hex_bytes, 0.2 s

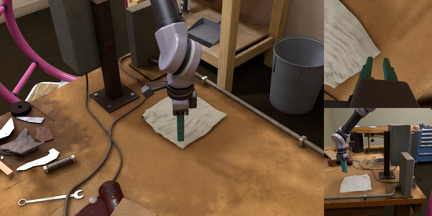R 22 713 733, 0 100 0, -1 0 -100, 21. Camera 1514, -3 65 76, 100 4 0

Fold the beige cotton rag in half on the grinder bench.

8238188FE800800800BCC
